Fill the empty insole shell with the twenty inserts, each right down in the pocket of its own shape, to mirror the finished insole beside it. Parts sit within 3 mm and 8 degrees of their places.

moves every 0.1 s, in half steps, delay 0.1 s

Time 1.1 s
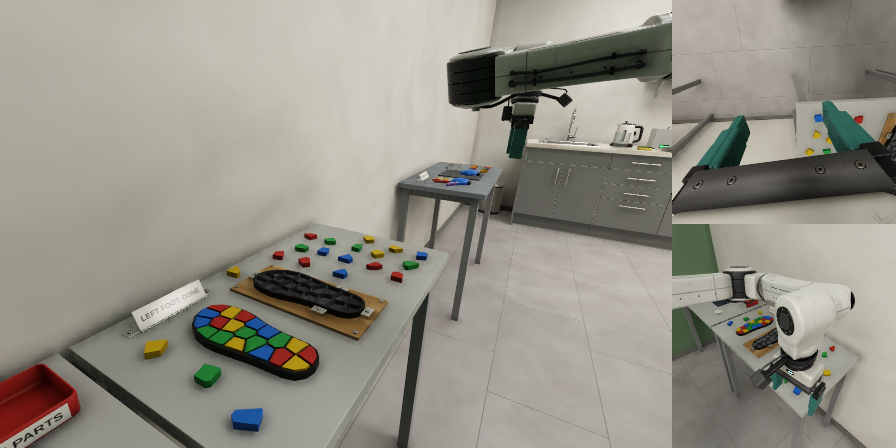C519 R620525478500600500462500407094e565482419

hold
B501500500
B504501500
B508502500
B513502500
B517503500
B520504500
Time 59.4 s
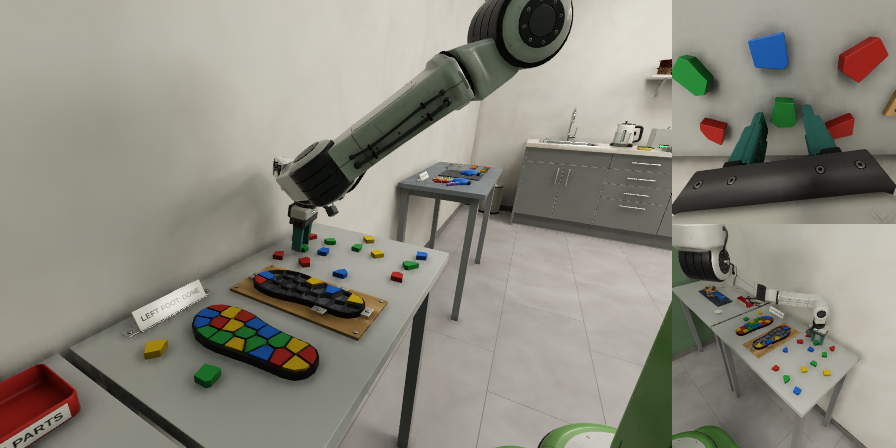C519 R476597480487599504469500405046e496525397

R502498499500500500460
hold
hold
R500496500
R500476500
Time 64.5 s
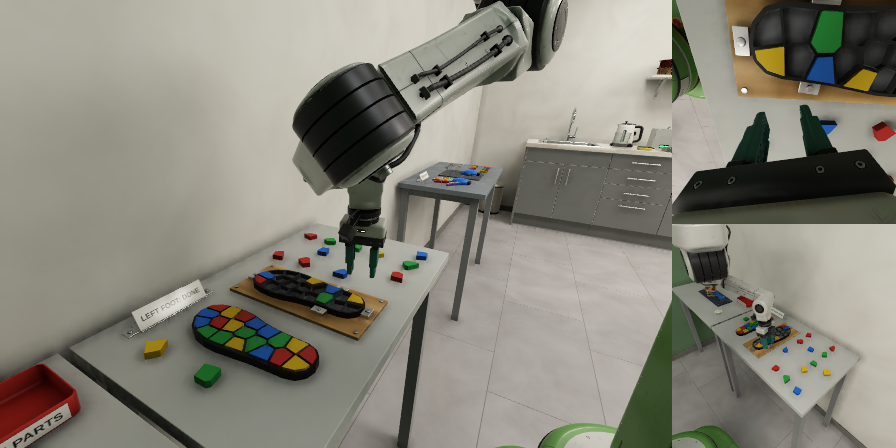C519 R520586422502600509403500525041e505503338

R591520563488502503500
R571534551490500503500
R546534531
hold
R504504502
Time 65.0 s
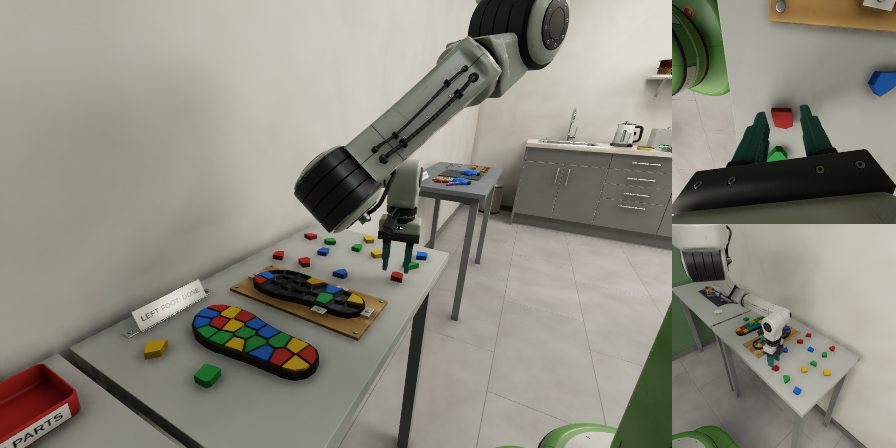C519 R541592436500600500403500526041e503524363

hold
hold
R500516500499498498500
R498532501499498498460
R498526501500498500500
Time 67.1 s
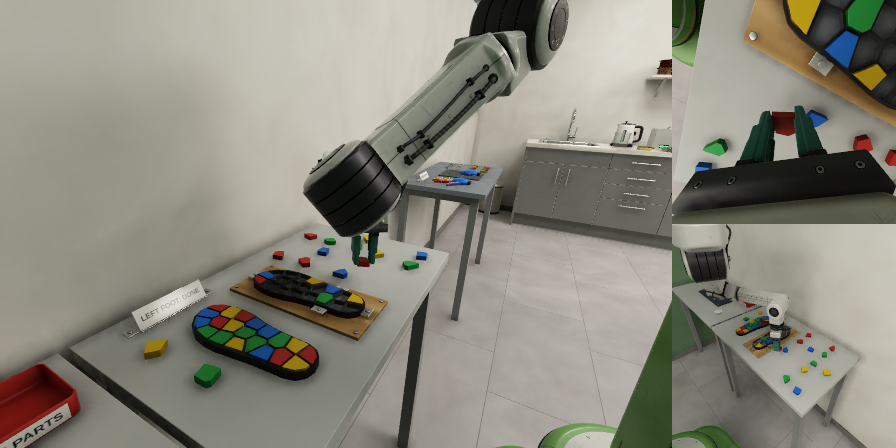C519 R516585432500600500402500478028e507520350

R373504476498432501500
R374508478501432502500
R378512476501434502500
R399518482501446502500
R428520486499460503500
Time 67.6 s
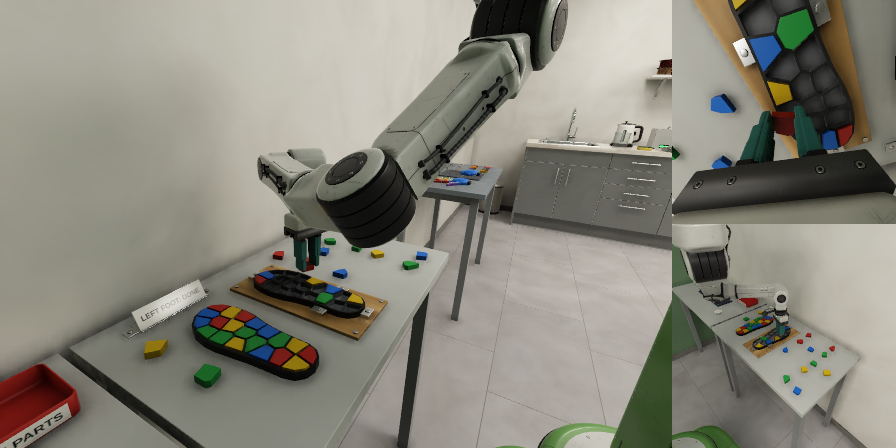C519 R483586426501600500433501426028e511522348

R462514494499478503500
hold
R498500501
hold
hold
R501502502
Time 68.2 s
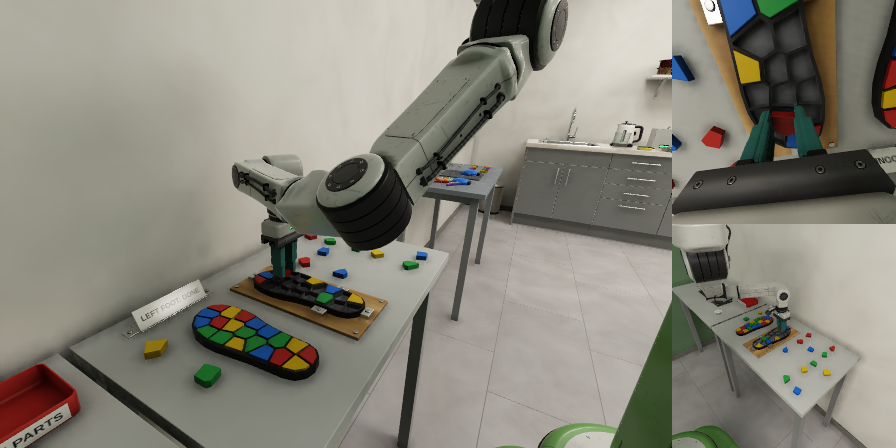C519 R473589424500600500448500414028e510524350

R500506500
R500510500499502498500
R500514500
R501518502
R502518499
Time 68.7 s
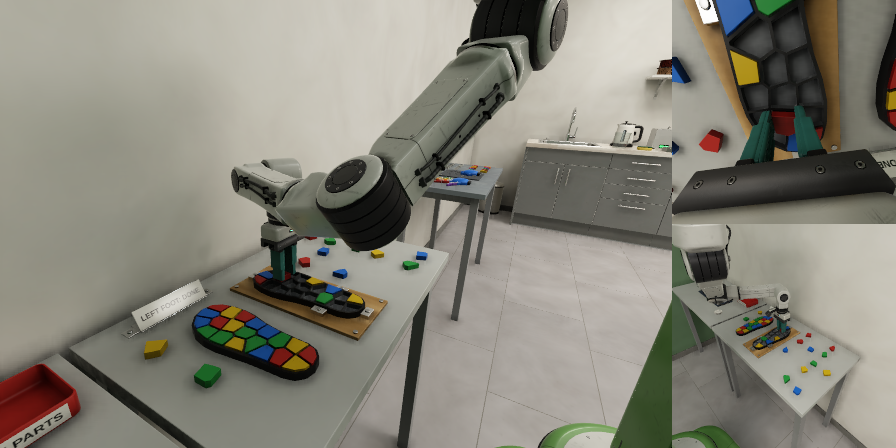C519 R473591424501600500447500415028e510524351

R500512500
hold
hold
hold
R500498500501500502510
R500498500501500502506
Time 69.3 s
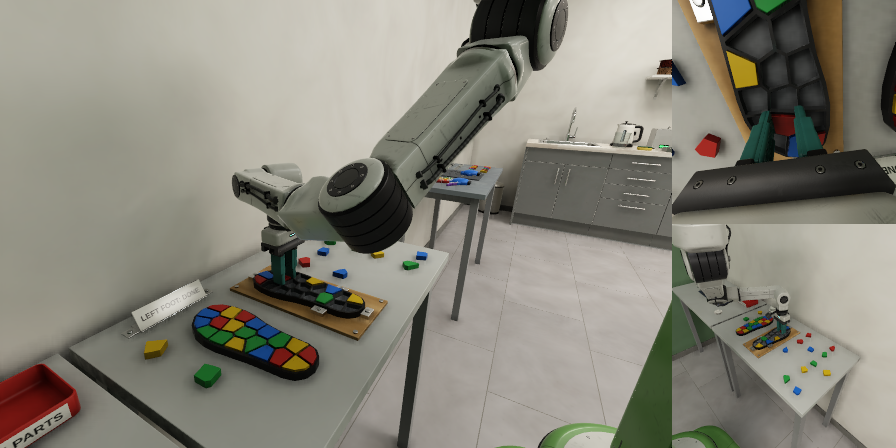C519 R473594424500600500447500415028e511526351

R500500500500500500500
hold
R500490500
R500474500
R510466513500500500513e488486500
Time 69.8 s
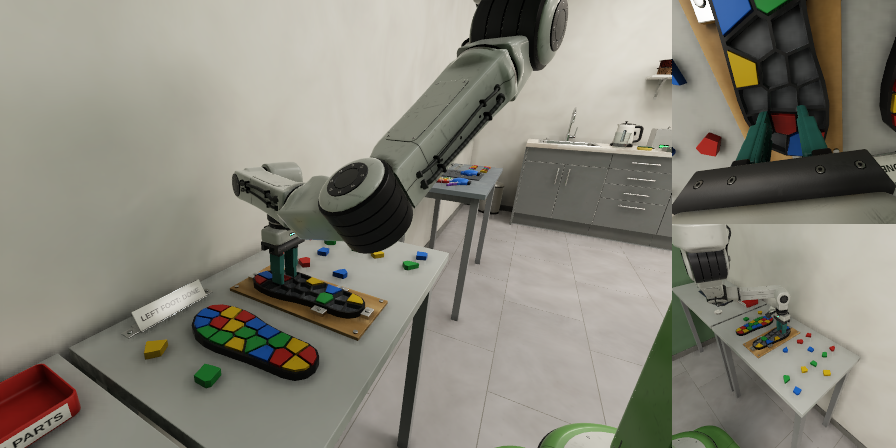C519 R473592424500600500447500415034e511525351

R527474535e486494512
R547482558500502500500
R561488578
R571488591500504500500
R573490594
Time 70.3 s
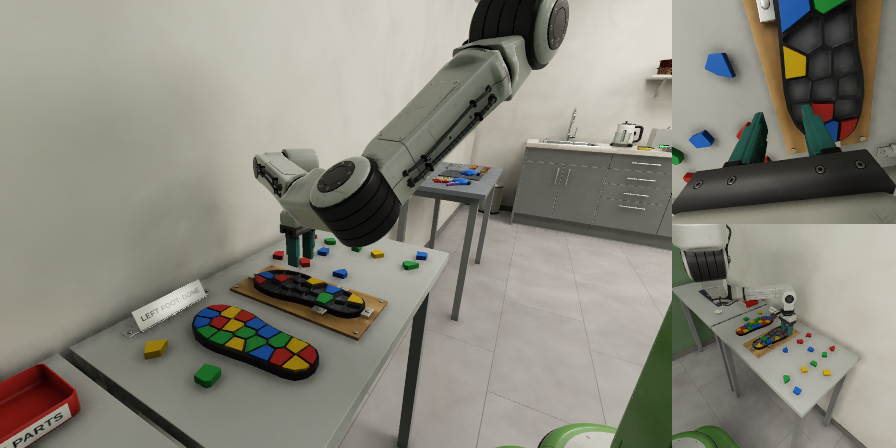C519 R483587437500600500447500415047e508526356

R574494593500504500500e483522574
R573498594e484520581
R573500594500502500500
R573504594500502500500
R573508592502504499500
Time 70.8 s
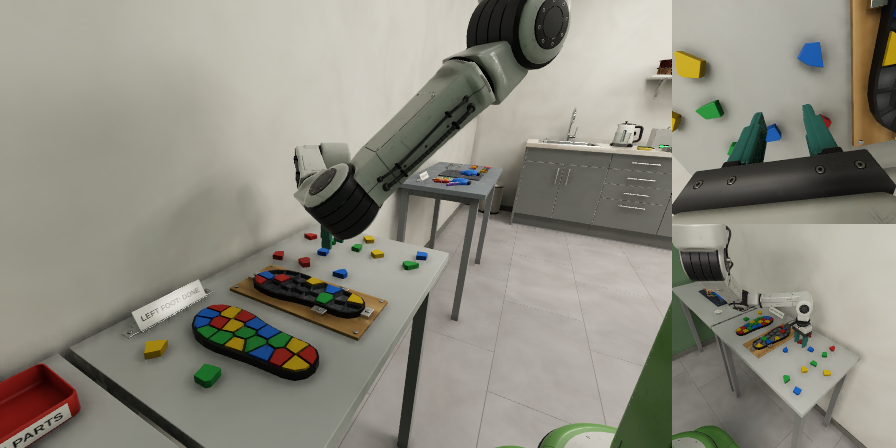C519 R502586462500600500444500417047e504532377

R573510592502504499500
R564518583e508512586
R551530565500502500500
R530528540
R514514517
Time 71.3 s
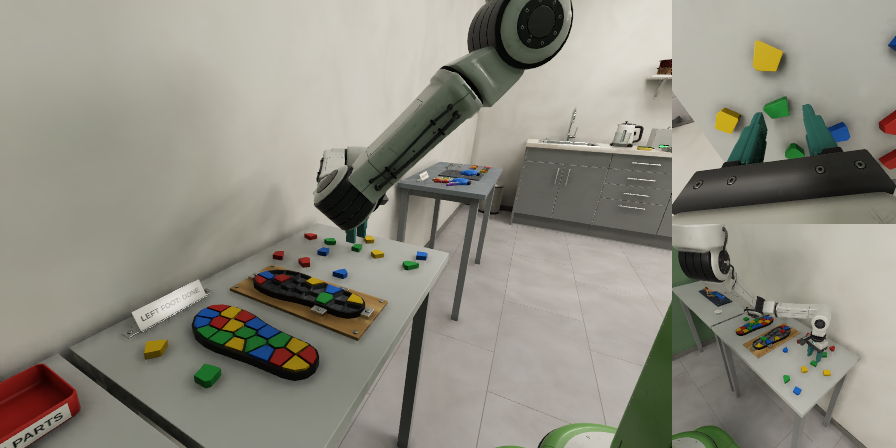C519 R519591482500600499442500418047e506536400

hold
hold
R500518500
R501534502501500502460
R500528500501500502460
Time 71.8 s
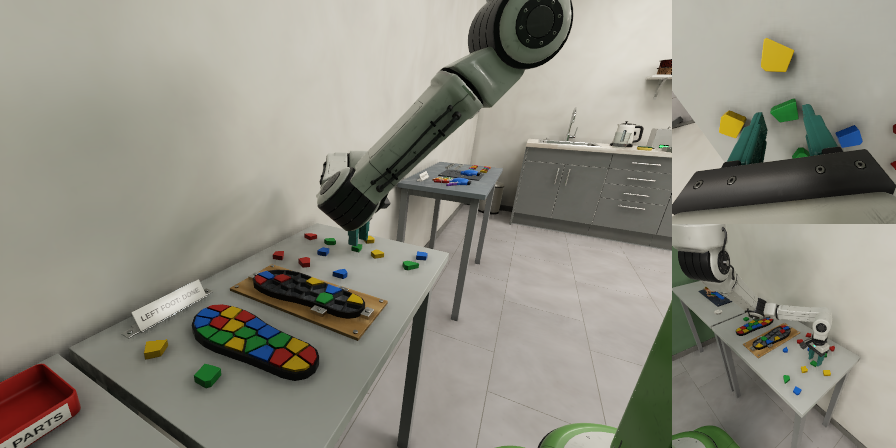C519 R520594484500600500442500418047e508537402

R500510500500500500460
hold
hold
R500498500500500500460
R500498500500500500490
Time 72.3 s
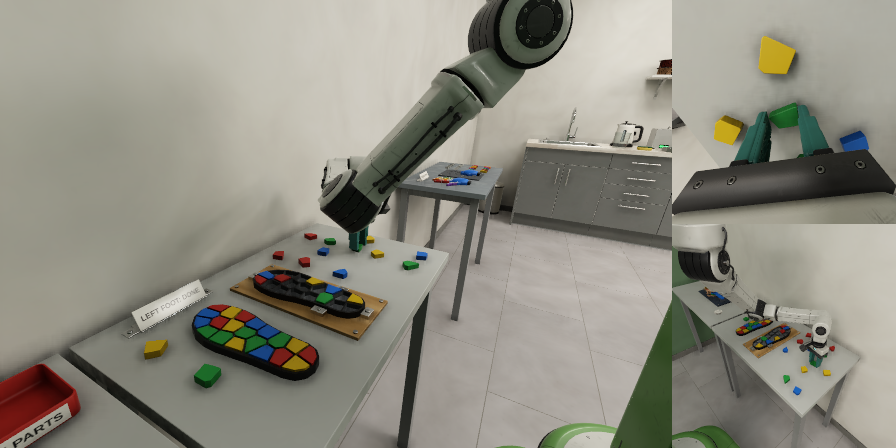C519 R520597484500600500442500418036e509538401

R500500500500500500490
R500496500500500500490
R500476500
R498456497500496500500
R480450477500478500500
R459454452500458500500e497498451
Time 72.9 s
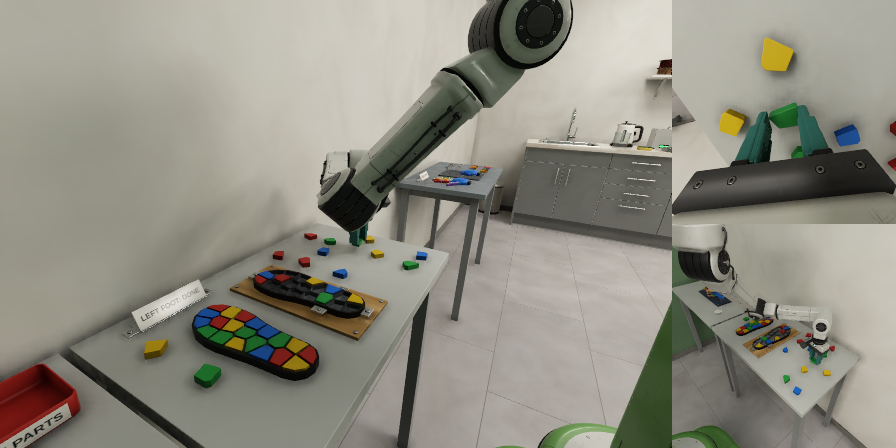C519 R519591483500600500444500417036e508538401

R438468427500436500500e510508425
R423480410500422500500e520512415
R417490404500414500500e515502410
R416494403498412501500e518498416
R416500403498414501500e532506427
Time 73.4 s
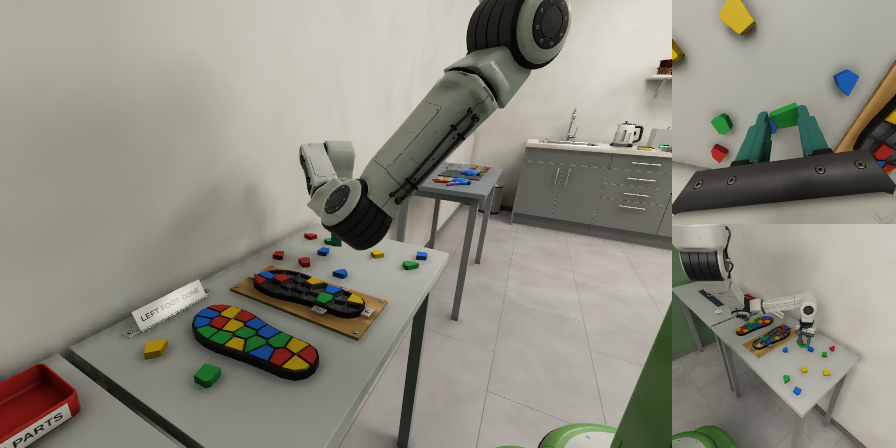C519 R501585462500600501506501400036e511539383

R419504403499414498500e544516440
R418508402500414500500e544516452
R420512405500416500500e541514463
R433516423498430501500
R452520445498450501500
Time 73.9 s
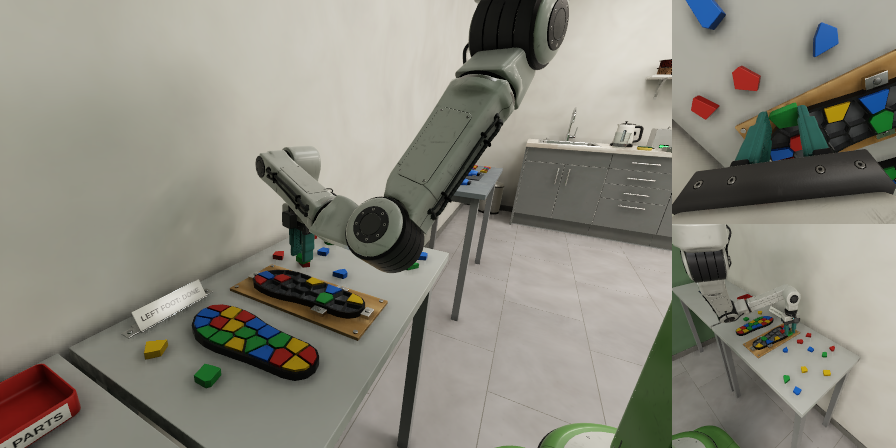C519 R480587437500600501574500432036e521542367

R474514471498474501500
hold
hold
hold
R500498500500500500500
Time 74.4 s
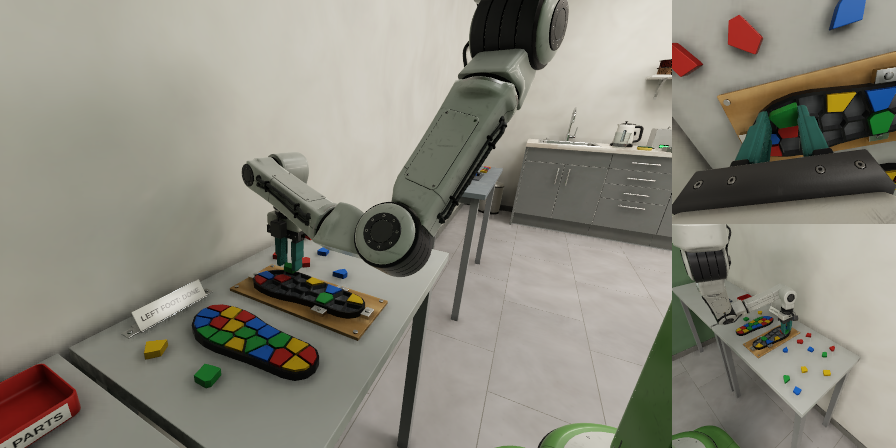C519 R475589432500600500584500446036e524543366

R502500499
R503504501
R501510502
R501514502
R500516500
R500518500
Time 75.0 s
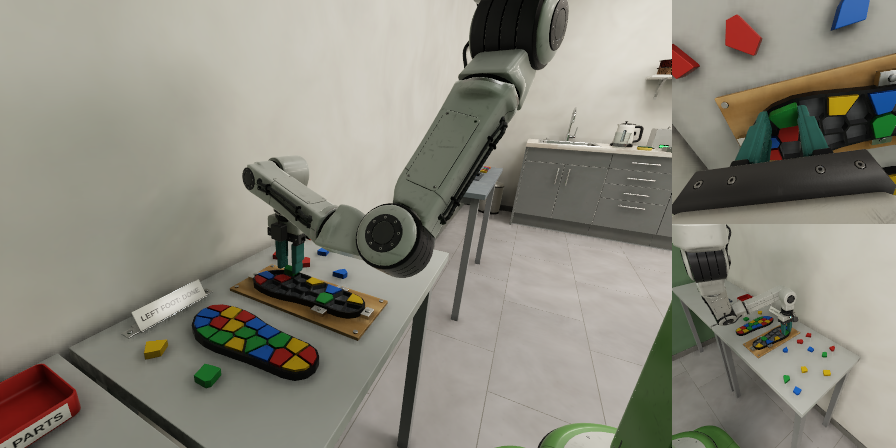C519 R475591432500600500584500446036e524544366

R500514500
hold
hold
hold
R501500502502498499510
R501500502502498499505
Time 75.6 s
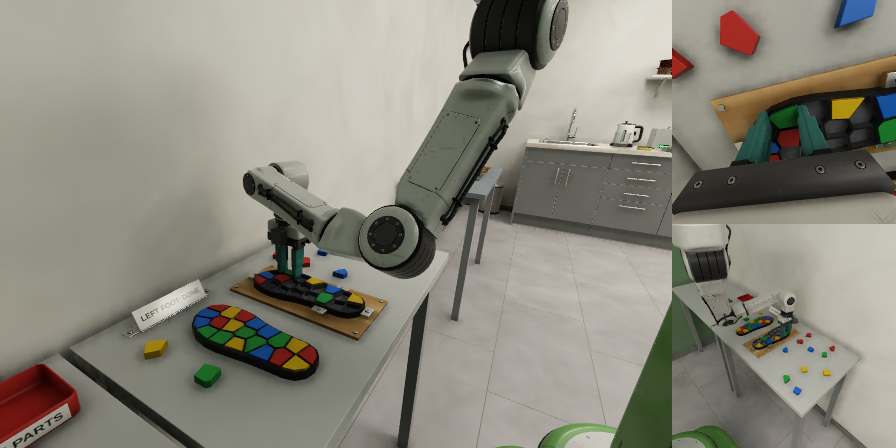C519 R475594432500600500584500446036e525544367

R501500502500500500500
hold
R500488500
R499468498e489490493
R502460515499510503500e474484499
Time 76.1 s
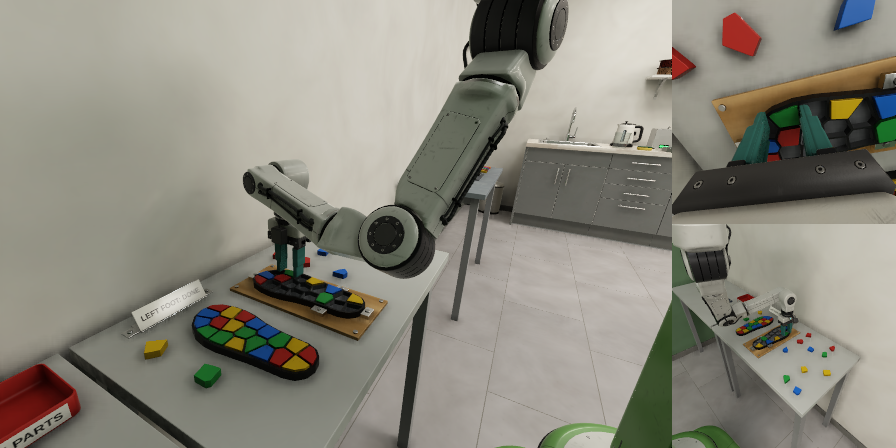C519 R475592432500600500584500446041e525544367

R505468548496526505500
R509480585491544508500
R509486612488558511500
R511488627488566516500e422460584
R512490634489570518500e427456593
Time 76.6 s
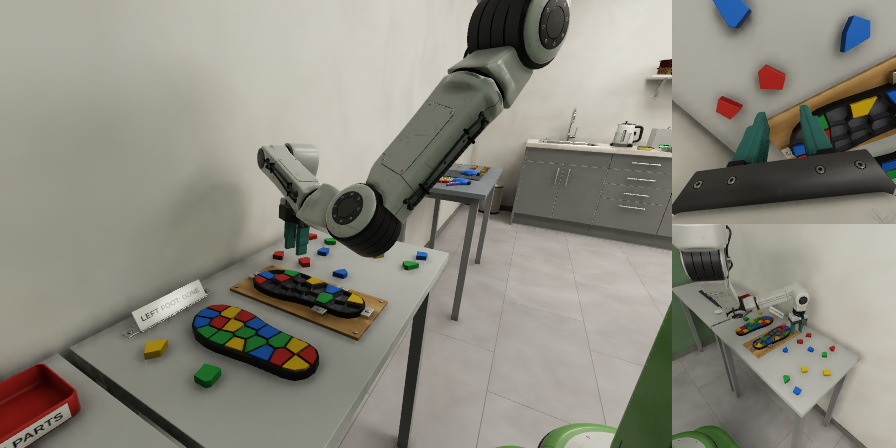C519 R477585451492600494561500421041e513539375

R514496633492570518500e443460597
R512502634495570519500e457464598
R511506632497570515500e468464597
R511510632500570512500e478466594
R510518619501562506500e491474581
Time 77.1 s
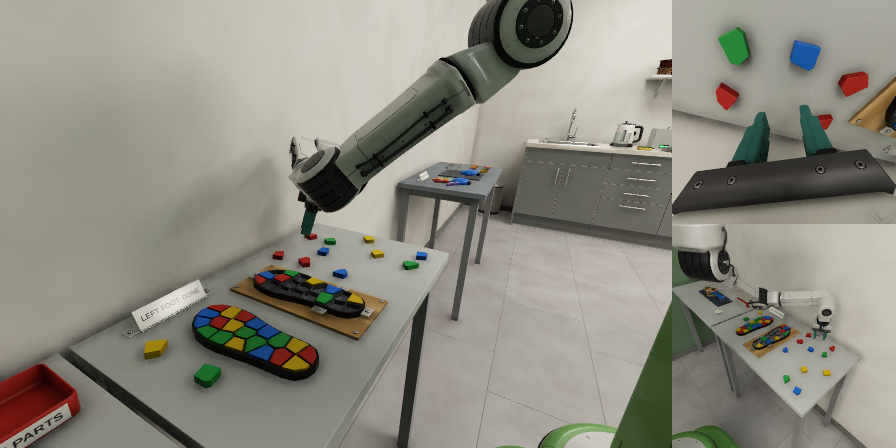C519 R480586486475597499503499400041e499528401

R507530593502550503500e502486564
R503530558503532501500e504494539
R501518525
hold
hold
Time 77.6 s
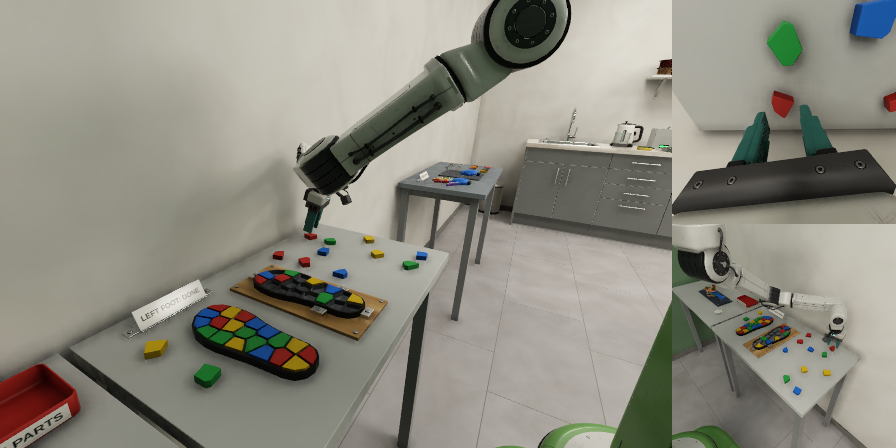C519 R482591503474596508472500404041e498524416

hold
R501520497
R501538497500496500460
R501532497
hold
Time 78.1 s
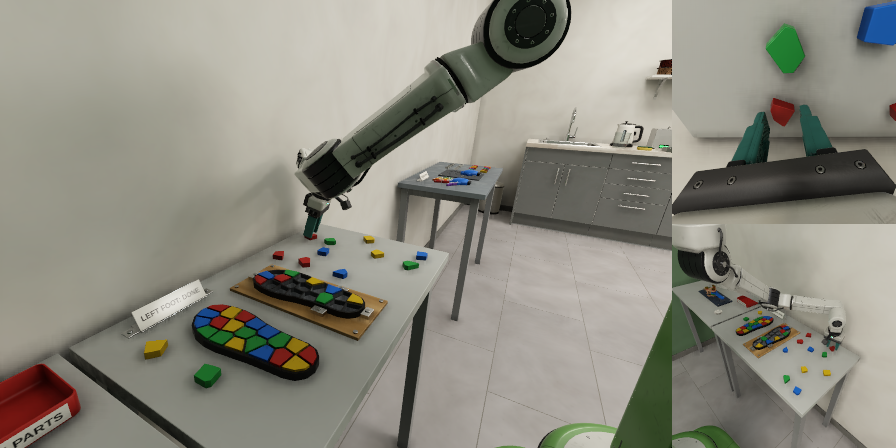C519 R482596503474596507473500404041e499526416

hold
hold
hold
R500496500
R500476500
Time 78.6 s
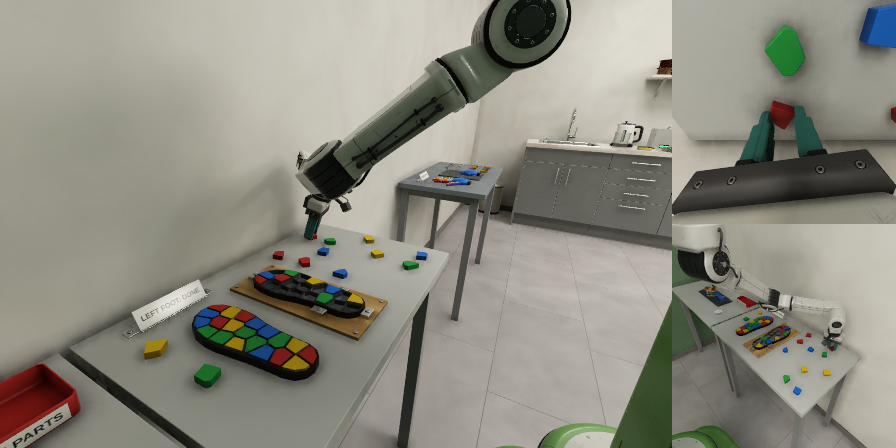C519 R482596503474596507473500404029e500526416

R502456496500504500500
R508450470500522500500
R516458440500544500500e477492416
R525472407500564500500e478490377
R532484387500580500500e485484354
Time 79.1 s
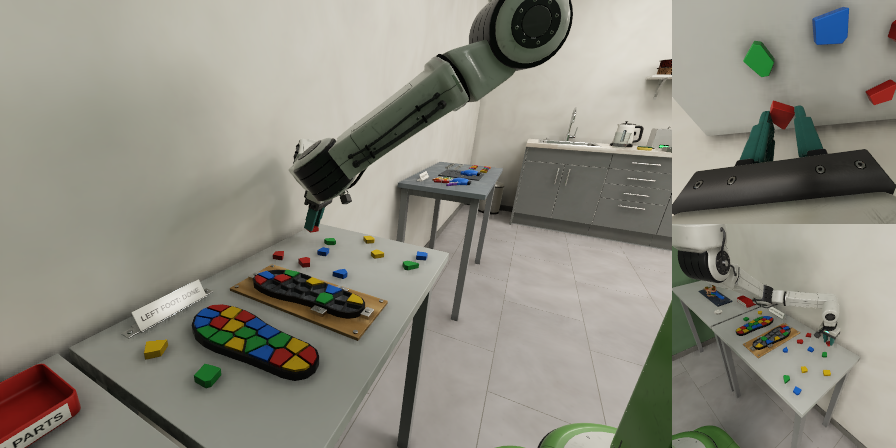C519 R484586494475596513454500411029e496525407

R537492375499588498500e492474345
R538494374499590498500e497460350
R538496374497590499500e500446359
R538496374499590498500e504432371
R537498375499590498500
